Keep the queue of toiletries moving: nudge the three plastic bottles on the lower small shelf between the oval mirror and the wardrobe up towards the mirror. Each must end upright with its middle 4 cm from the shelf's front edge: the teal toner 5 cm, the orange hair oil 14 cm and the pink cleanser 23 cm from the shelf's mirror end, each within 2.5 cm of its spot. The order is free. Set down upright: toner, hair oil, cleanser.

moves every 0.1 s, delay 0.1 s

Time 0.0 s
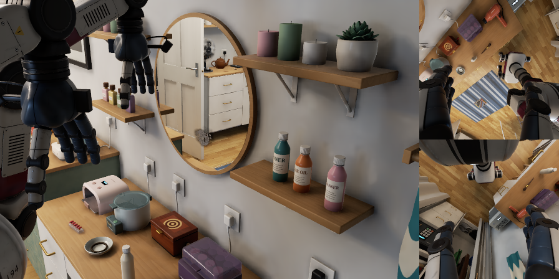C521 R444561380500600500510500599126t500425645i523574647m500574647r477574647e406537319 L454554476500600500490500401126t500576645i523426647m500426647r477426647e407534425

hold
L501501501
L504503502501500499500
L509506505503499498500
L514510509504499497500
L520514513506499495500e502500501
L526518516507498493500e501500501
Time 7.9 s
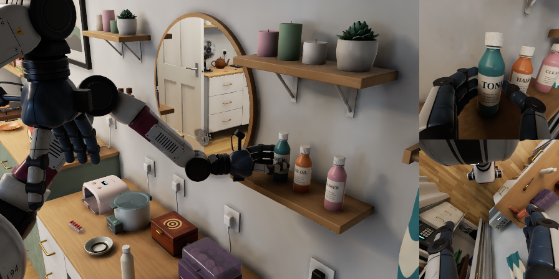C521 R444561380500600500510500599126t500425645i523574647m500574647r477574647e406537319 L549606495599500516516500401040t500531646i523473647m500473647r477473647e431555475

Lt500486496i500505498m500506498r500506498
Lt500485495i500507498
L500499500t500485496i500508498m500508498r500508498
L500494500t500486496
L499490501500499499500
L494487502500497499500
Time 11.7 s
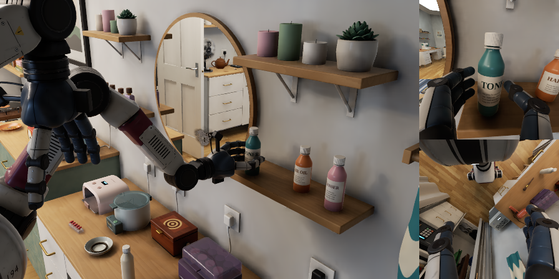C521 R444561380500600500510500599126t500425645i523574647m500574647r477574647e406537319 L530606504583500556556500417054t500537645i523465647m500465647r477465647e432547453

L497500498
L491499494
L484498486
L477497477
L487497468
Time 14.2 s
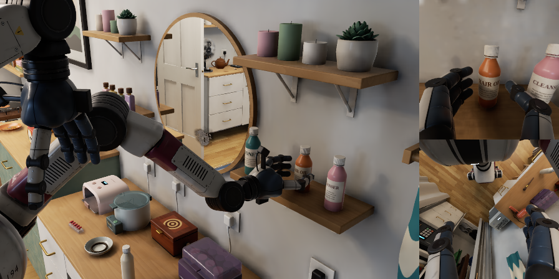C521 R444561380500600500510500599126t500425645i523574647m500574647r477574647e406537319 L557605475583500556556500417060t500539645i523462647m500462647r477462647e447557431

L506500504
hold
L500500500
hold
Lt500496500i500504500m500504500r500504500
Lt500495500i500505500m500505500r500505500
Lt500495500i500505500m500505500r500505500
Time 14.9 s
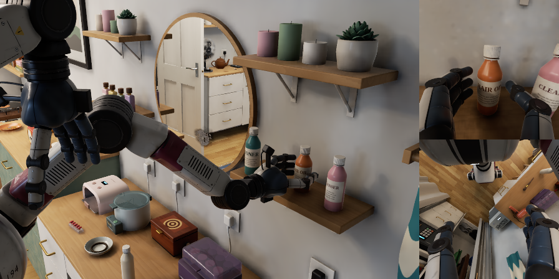C521 R444561380500600500510500599126t500425645i523574647m500574647r477574647e406537319 L561605478583500556556500417059t500539645i523463647m500463647r477463647e449559433

Lt500495500i500505500m500505500r500505500
Lt500495500i500505500m500505500r500505500
Lt500495500i500505500m500505500r500505500
Lt500495500i500505500m500505500r500505500
Lt500495500i500505500m500506500r500505500
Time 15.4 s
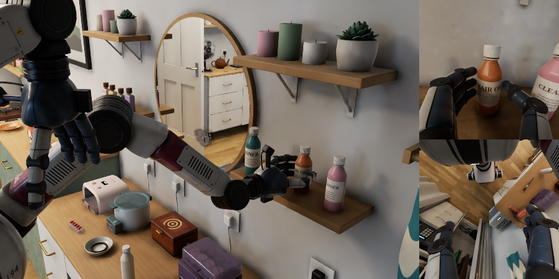C521 R444561380500600500510500599126t500425645i523574647m500574647r477574647e406537319 L561605478583500556556500417045t500532645i523470647m500470647r477470647e449559433

Lt500495500i500505500m500506500r500505500
Lt500497499i500501499m500501499r500501499
Lt500492498i500503499m500503499r500503499
Lt500487496i500505498m500505498r500505498
L500499500t500486496i500507498m500507498r500507498
L500495500t500486496
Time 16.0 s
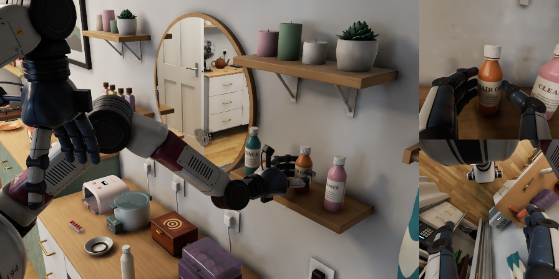C521 R444561380500600500510500599126t500425645i523574647m500574647r477574647e406537319 L561605478583500556556500417039t500530645i523473647m500473647r477473647e449559433

L497490501
L487488506500498500500i500507499
L476489512500496500500
L469494516500495500500e484485500
L467499517500495500500e485486500
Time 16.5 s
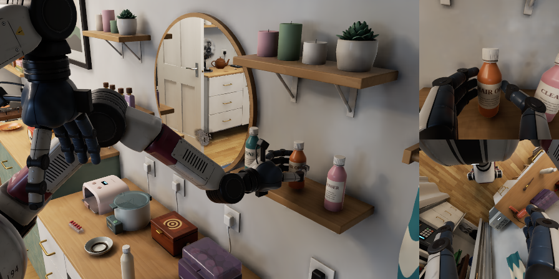C521 R444561380500600500510500599126t500425645i523574647m500574647r477574647e406537319 L555601480581500558558500419038t500529645i523474646m500473646r477474646e445554433

L474501513500496500500i500505499m500508498e489490501
L484501509e493494501
L493501505e497498500
L498500501500499500500e499500500
Le500500499
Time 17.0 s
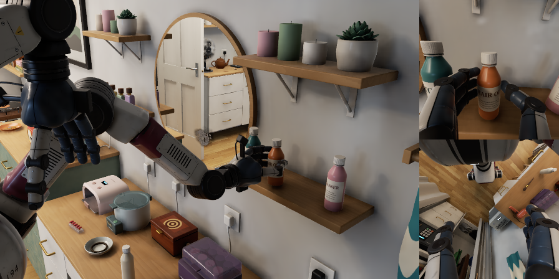C521 R444561380500600500510500599126t500425645i523574647m500574647r477574647e406537319 L544601486578500562562500422038t500528644i523476646m500472646r477474646e440550433

hold
hold
L500502500
L500503500
L500503500
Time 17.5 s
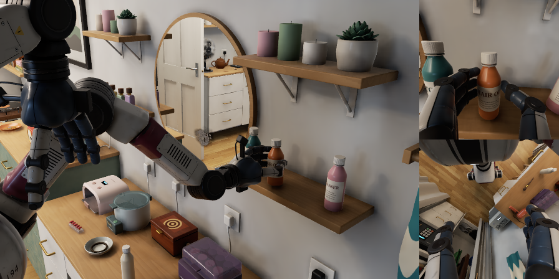C521 R444561380500600500510500599126t500425645i523574647m500574647r477574647e406537319 L544602486578500563563500422038t500528644i523476646m500472646r477474646e440550433

L500502500
hold
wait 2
Lt500494499i500502500m500505500r500503500
Lt500499500i500501500m500501500r500501500
Lt500502500i500498500m500499500r500499500
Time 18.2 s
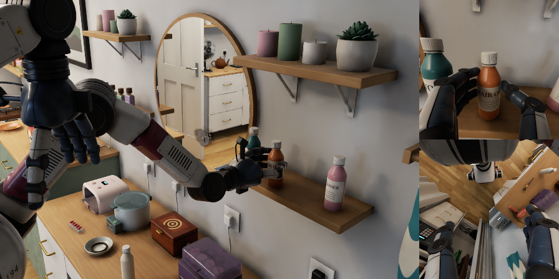C521 R444561380500600500510500599126t500425645i523574647m500574647r477574647e406537319 L544602486578500563563500422038t500528644i523476646m500472647r477473646e441550433

L500501501t500503500i500497500m500497500r500497500
Lt500504500i500496500m500496500r500496500
Lt500507500i500491500m500493500r500493500
Lt500507500m500495500
hold
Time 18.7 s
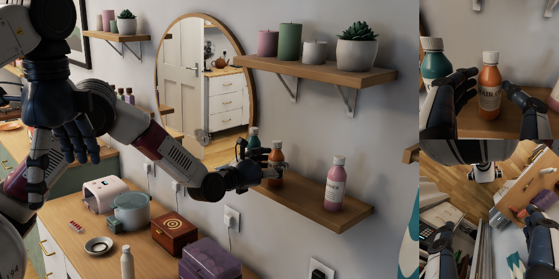C521 R444561380500600500510500599126t500425645i523574647m500574647r477574647e406537319 L544603486578500563563500422047t500533645i523471647m500468647r477469646e441550433

Li500497500
Lt500501500
L498500498r500499500
L494499495t500499500
L487499489
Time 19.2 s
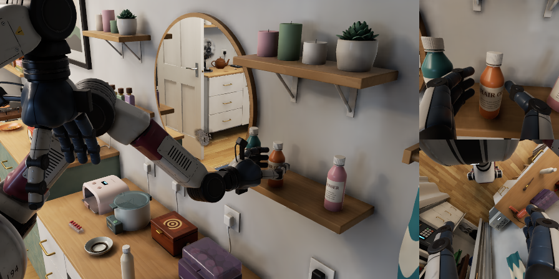C521 R444561380500600500510500599126t500425645i523574647m500574647r477574647e406537319 L543603485578500563563500422055t500538645i523465647m500465647r477465646e441550433

L479498481
L484499473500501500500
L499499465500503500500
L515501461500505500500
L526503462500506500500
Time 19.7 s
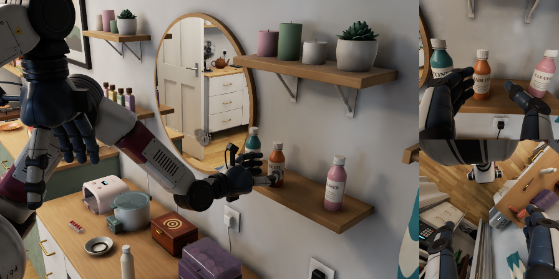C521 R444561380500600500510500599126t500425645i523574647m500574647r477574647e406537319 L539602472580500561561500420054t500537645i523465647m500465647r477465646e436547427

L531503463500506500500
L532502462500506500500e513514484
L530502464500506500500e512514485
L527502467500506500500
L521501475500504500500
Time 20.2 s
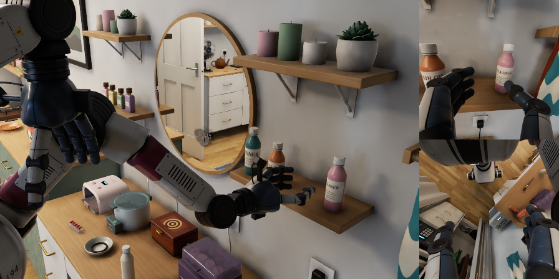C521 R444561380500600500510500599126t500425645i523574647m500574647r477574647e406537319 L555603452585500552552500415054t500537645i523465647m500465647r477465646e442554419

L513501484500503500500
L507501491
hold
hold
hold
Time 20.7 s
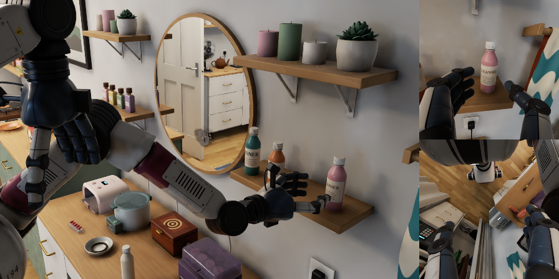C521 R444561380500600500510500599126t500425645i523574647m500574647r477574647e406537319 L560604446587500549549500413054t500537645i523465647m500465647r477465646e445557416

hold
L505500503t500503500i500497500m500497500r500497500
L510501506
L517502509t500502500
L521503511
L523502513
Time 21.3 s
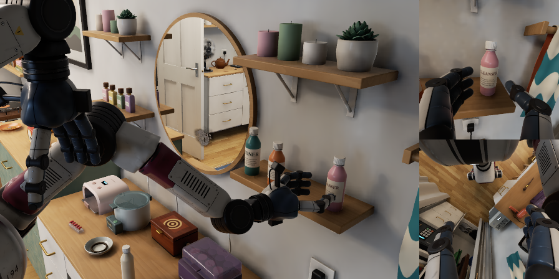C521 R444561380500600500510500599126t500425645i523574647m500574647r477574647e406537319 L564604448587500549549500413059t500539645i523463646m500463647r477463646e448559418

L522502513
L518502510
L513502506
L507500504
hold
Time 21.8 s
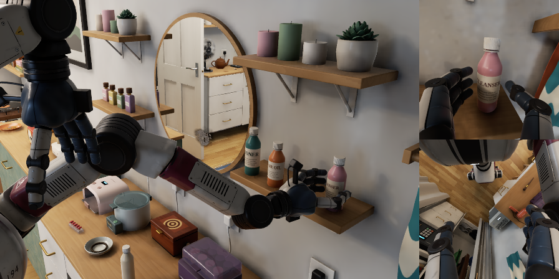C521 R444561380500600500510500599126t500425645i523574647m500574647r477574647e406537319 L575605454587500549549500413059t500539645i523462646m500462647r477462646e454566423

hold
hold
Lt500496500i500504500m500504500r500504500
Lt500495500i500505500m500505500r500505500
Li500505500m500505500
Lt500495500i500505500m500505500r500505500
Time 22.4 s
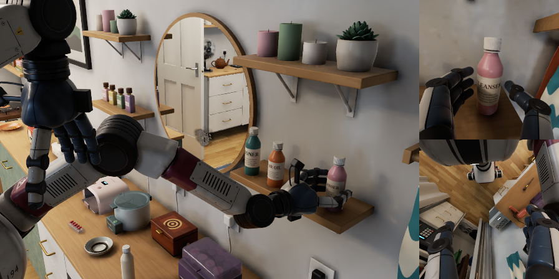C521 R444561380500600500510500599126t500425645i523574647m500574647r477574647e406537319 L575605454587500549549500413055t500537645i523465647m500465647r477465646e455567423

Lt500495500i500505500m500505500r500505500
Lt500495500i500505500m500505500
Lt500495500i500505500m500505500r500505500
Lt500495500i500505500m500505500r500505500
Lt500498500i500505500m500502500
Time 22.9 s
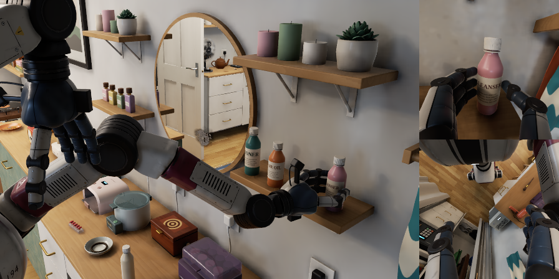C521 R444561380500600500510500599126t500425645i523574647m500574647r477574647e406537319 L575605454587500549549500413042t500531645i523471647m500471647r477471646e455567423

Lt500497500i500501500r500501500
Lt500492498i500503499m500504499r500502499
Lt500487496i500505498m500506498r500505499
Lt500486496i500506498m500507498
L500496500t500486496i500507498m500508498r500507498
L499491501r500507499
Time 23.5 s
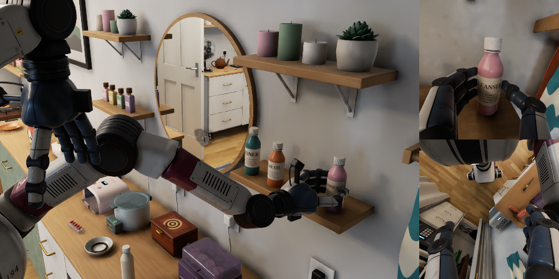C521 R444561380500600500510500599126t500425645i523574647m500574647r477574647e406537319 L575605454587500549549500413038t500529645i523473646m500473647r477472646e455567423

L493487505500499500500
L486488511500496500500
L478493518500493500500
L473499522500492500500e489488496
L472500523500492500500
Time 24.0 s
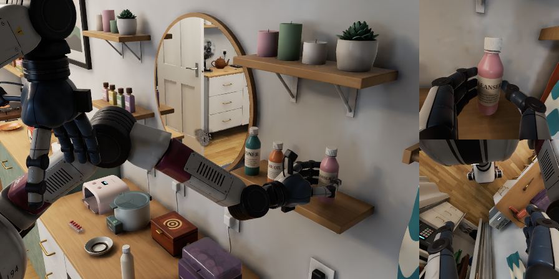C521 R444561380500600500510500599126t500425645i523574647m500574647r477574647e406537319 L569601459585500553553500415038t500529645i523473646m500473647r477473647e451562424

L475501520500492500500
L482500516500494500500
L490500510500496500500
L495500505
hold
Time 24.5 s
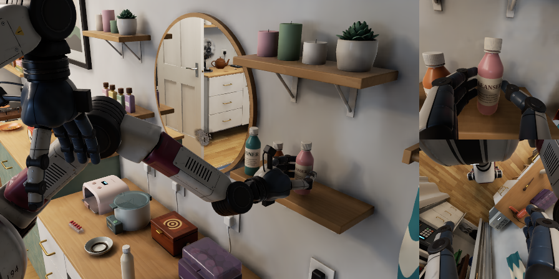C521 R444561380500600500510500599126t500425645i523574647m500574647r477574647e406537319 L558601468578500562562500422038t500529645i523473646m500473647r477473647e447557423

hold
hold
L500506500
L500511500
L500511500
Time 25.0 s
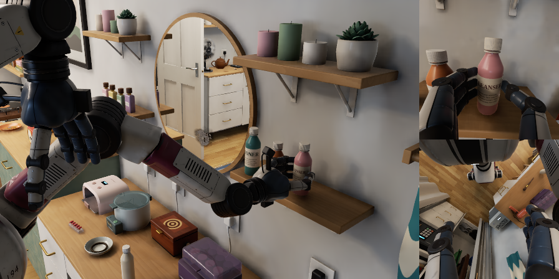C521 R444561380500600500510500599126t500425645i523574647m500574647r477574647e406537319 L558603468578500563563500422038t500529645i523473646m500473647r477473647e447557423

L500506500
L500503500
hold
hold
hold
Lt500493498i500504499m500504499r500504499
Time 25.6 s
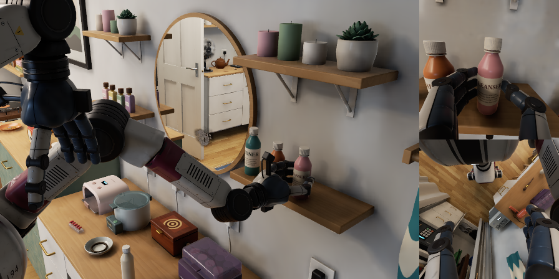C521 R444561380500600500510500599126t500425645i523574647m500574647r477574647e406537319 L558605468578500563563500422038t500529645i523473646m500473647r477473647e449559423

Lt500501500i500501500m500501500r500501500
Lt500502500i500498500m500498500r500498500
Lt500502500i500497500m500497500r500497500
Lt500503500i500496500m500496500r500496500
Lt500506500i500494500m500493500r500493500
hold
Li500496500m500496500r500496500
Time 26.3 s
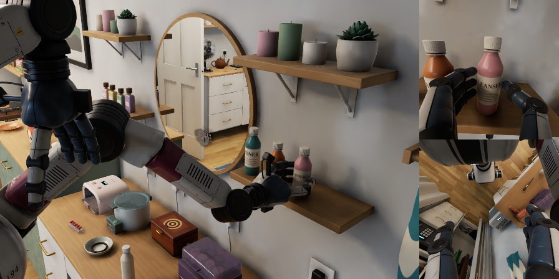C521 R444561380500600500510500599126t500425645i523574647m500574647r477574647e406537319 L558605468578500563563500422047t500533645i523469646m500468647r477468647e449559423

hold
hold
L498500498
L493500495
L486499489
L477498482
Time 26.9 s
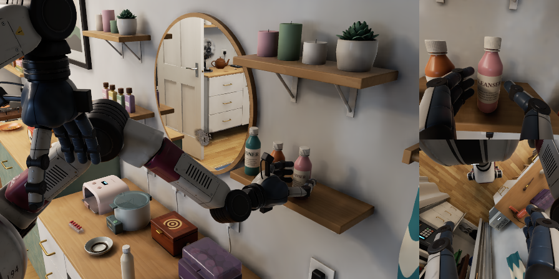C521 R444561380500600500510500599126t500425645i523574647m500574647r477574647e406537319 L557606467578500563563500422054t500537645i523465646m500465647r477465647e448558422

L470497476
L465495472
L465493472e475482490
L467493474e477483498
L474495480e482486504
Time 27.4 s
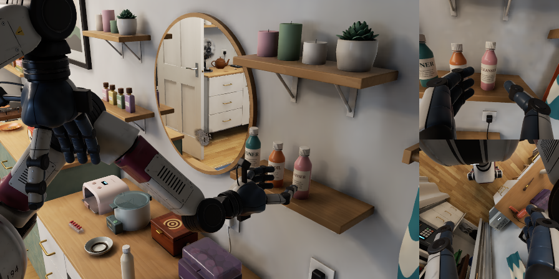C521 R444561380500600500510500599126t500425645i523574647m500574647r477574647e406537319 L541603455578500562562500422054t500537645i523465646m500465647r477465647e437550415

L482496486e489491506
L491498492e495495505
L497499497
hold
hold
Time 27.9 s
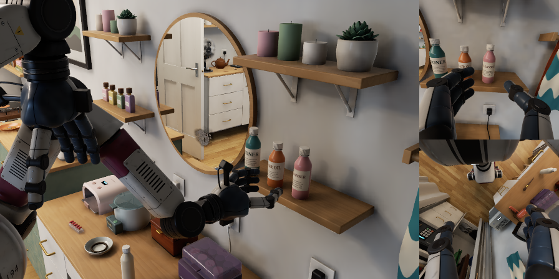C521 R444561380500600500510500599126t500425645i523574647m500574647r477574647e406537319 L533602448578500563563500422054t500537645i523465646m500465647r477465647e431546417

hold
hold
hold
hold
hold
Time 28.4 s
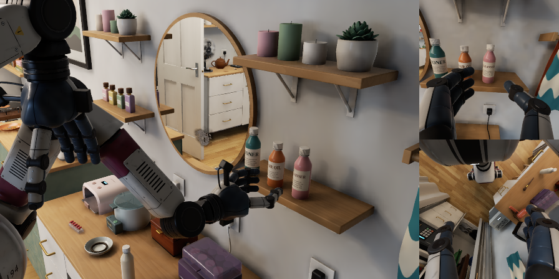C521 R444561380500600500510500599126t500425645i523574647m500574647r477574647e406537319 L533602448578500563563500422054t500537645i523465646m500465647r477465647e431546417

hold
hold
hold
hold
hold
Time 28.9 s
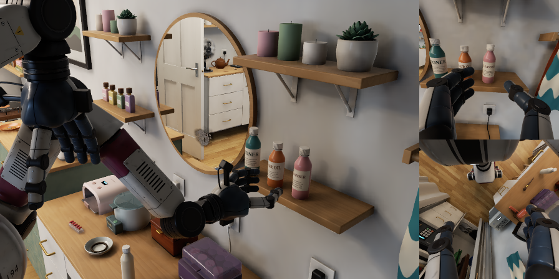C521 R444561380500600500510500599126t500425645i523574647m500574647r477574647e406537319 L533602448578500563563500422054t500537645i523465646m500465647r477465647e431546417

done
